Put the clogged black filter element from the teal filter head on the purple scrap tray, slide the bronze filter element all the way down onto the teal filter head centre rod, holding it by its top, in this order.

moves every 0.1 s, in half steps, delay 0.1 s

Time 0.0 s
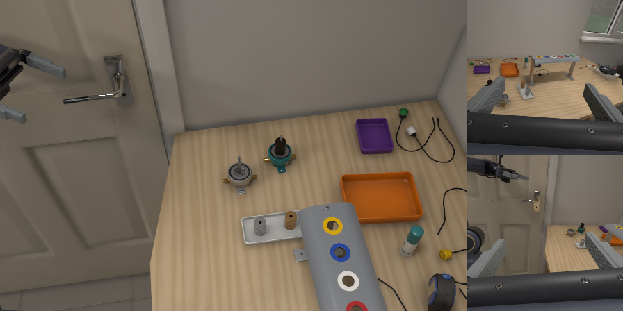C554 R439672267503509600598483498110e363642207 L413663402592514464465491407110e326648353

hold
B504501497
B515505490
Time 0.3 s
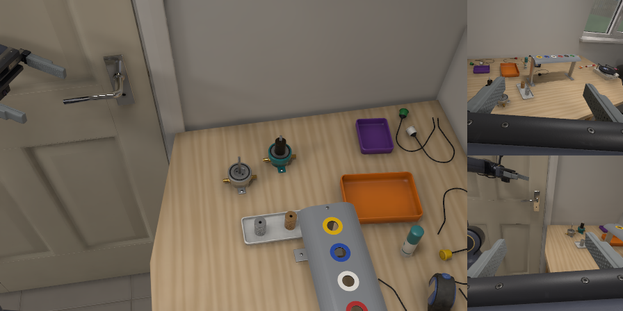C554 R439672267503509600598483498110e363642207 L413663402592514464465491407110e326648353

R503500500 L503500500 B529509480
B542512472
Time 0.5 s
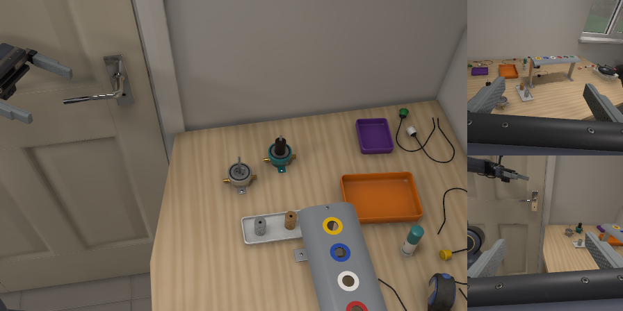C554 R441672266506509599598482496110e364642208 L418662402592514463463492407110e329648354

B551514466
B555516463
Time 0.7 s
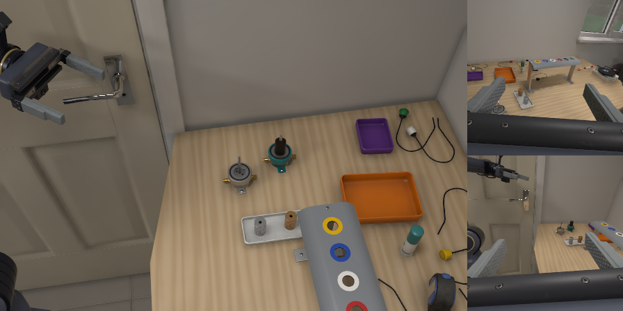C554 R451672264510509599598483492110e370642209 L435663400590514458459491409110e341648356

B556516461
B550514465
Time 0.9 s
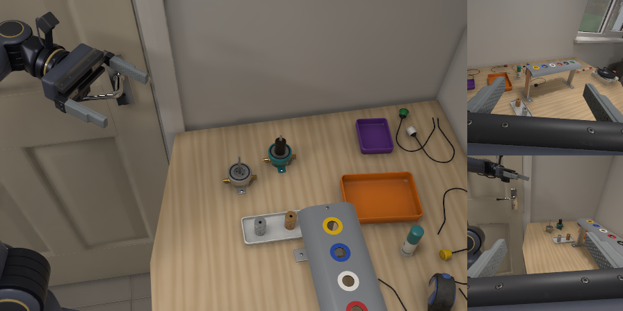C554 R463672260516509598597483486110e378642210 L454663398587514453454491412110e357648359

B544513470
B533510478
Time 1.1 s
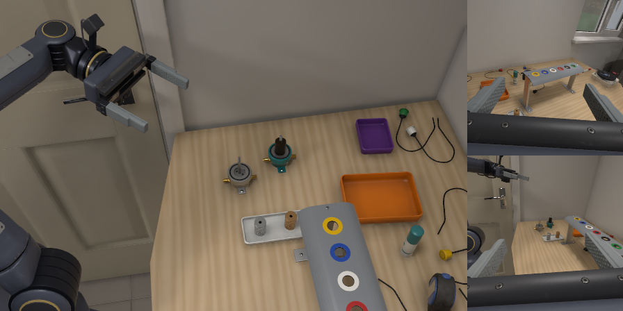C554 R472672257521509597597483481110e384642211 L470663394585514449449491414110e372648360

B518505488
hold
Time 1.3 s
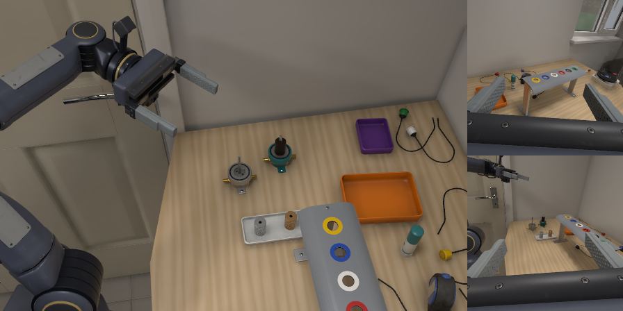C554 R478672255523509597596483478110e390642211 L480663392583514446447491416110e382648361

hold
hold
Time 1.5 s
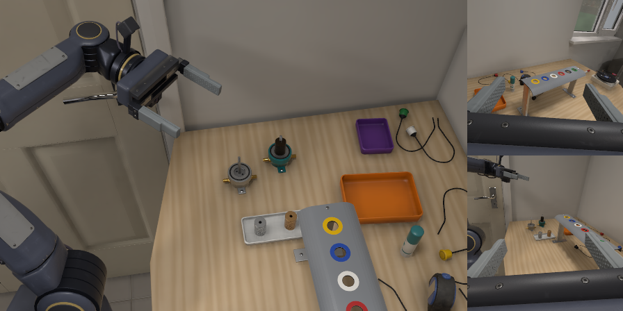C554 R477672254524509597596483478110e390642211 L480663391583514446447491416110e384648361

hold
R500500500 L513516510501496505496
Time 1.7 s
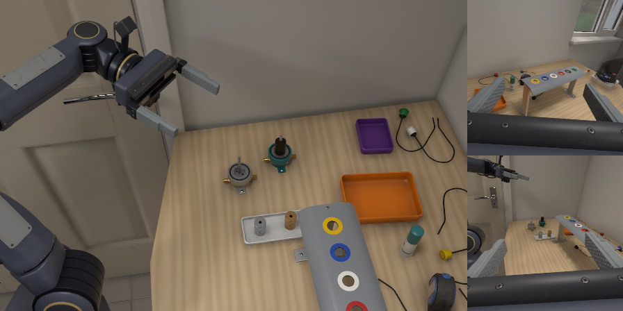C554 R477672254524509597596483478110e390642211 L479663391583514446447491416110e384648361

L522532522505490512488
L538552533508486518500
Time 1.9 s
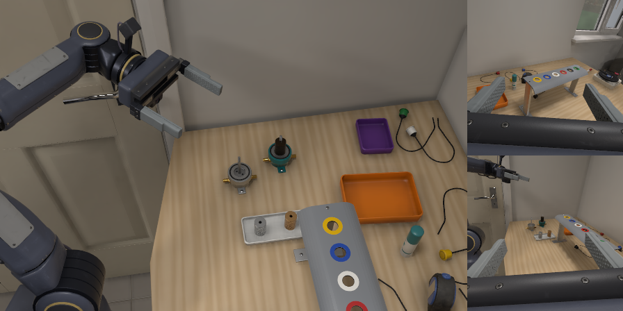C554 R477672254524509597596483478110e390642211 L481665393584517448449491415110e385647361

L550564542509482524480
L556574548509478528500
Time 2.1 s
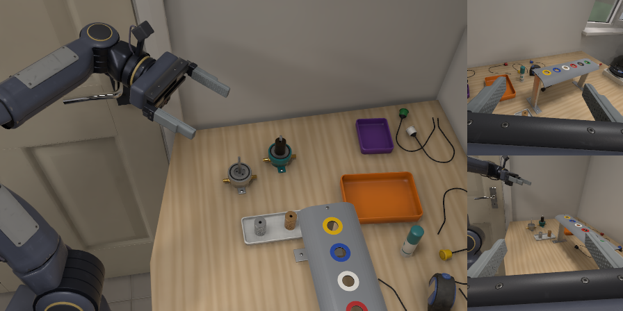C554 R477672254524509597596483478110e390642211 L486671397585525453454490412100e389646361

L558578552511478529488
L556576551511478529500
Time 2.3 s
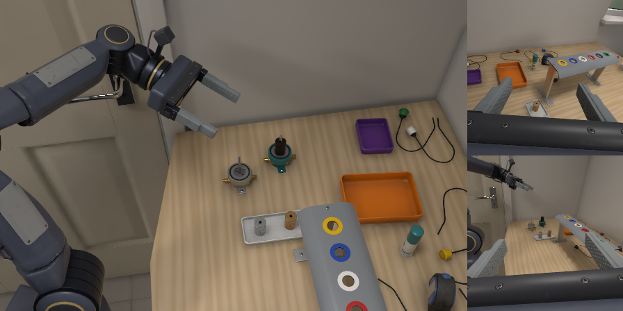C554 R477672254524509597596483478110e390642211 L492679402585535461463489408083e396643362

L555576552511478529492
L554574551512478528500
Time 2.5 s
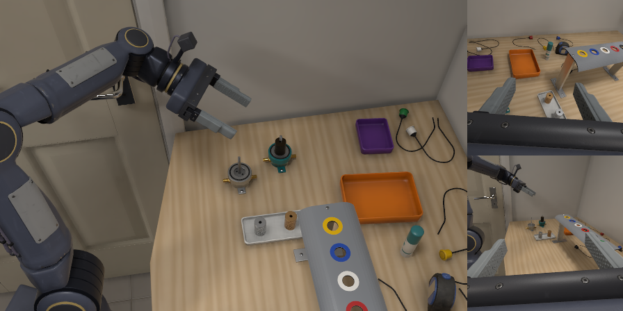C554 R477672254524509597596483478110e390642211 L499688408583546469471489405074e404642363

L554576551514476529492
L552574550512476528500
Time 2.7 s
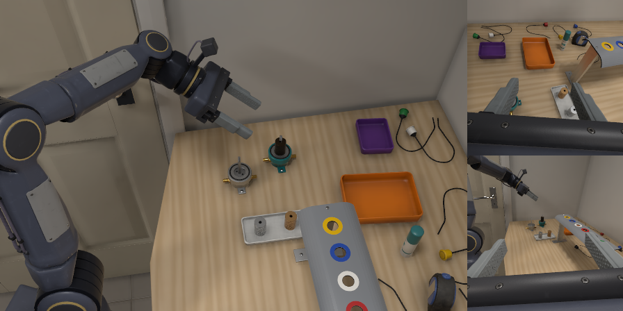C554 R477672254524509597596483478110e390642211 L505696413580556478480491402066e413641364

L552572550512478528492
L548570548510480527500
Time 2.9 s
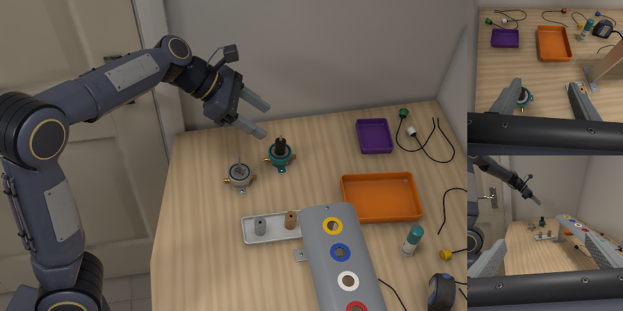C554 R477672254524509597596483478110e390642211 L510704419575565488489493401058e421641365

L544564544509480524497
L533548535508484518500
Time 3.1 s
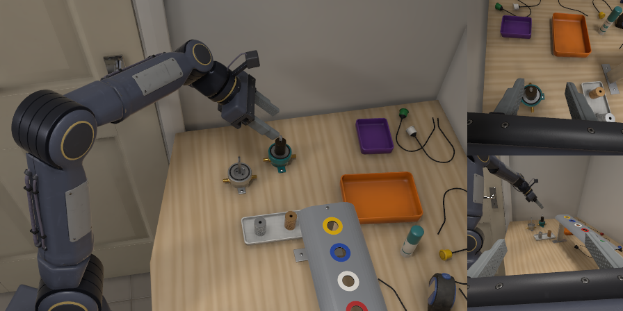C554 R477672254524509597596483478110e390642211 L516712424569572495497496400054e431642367

L522530522506488513500
L509514512503494506500
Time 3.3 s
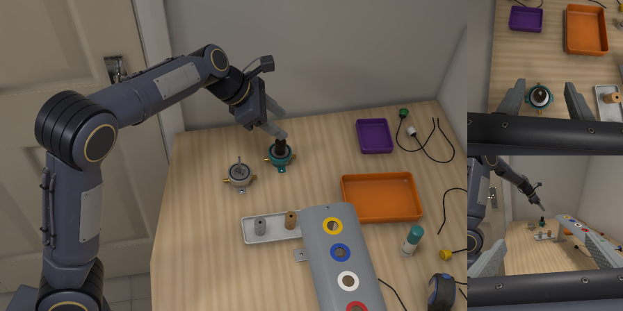C554 R477672254524509597596483478110e390642211 L519717427564577501502499400054e438644367

hold
hold
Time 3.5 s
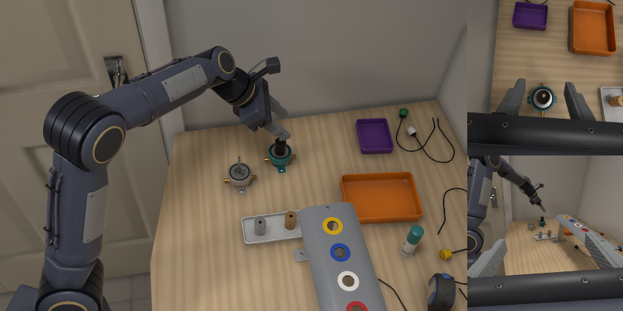C554 R477672254524509597596483478110e390642211 L520718428563578502504500400054e441645367

hold
hold
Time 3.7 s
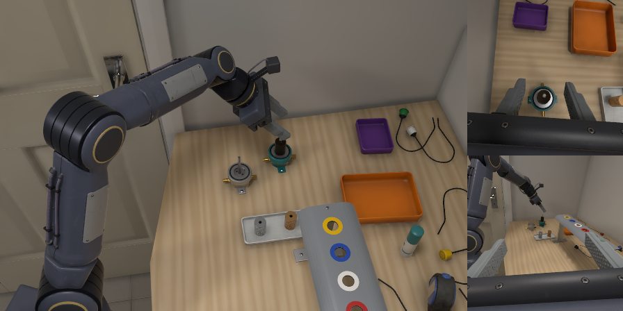C554 R477672254524509597596483478110e390642211 L520718428563578502504500400054e441645367

hold
L498496496
hold
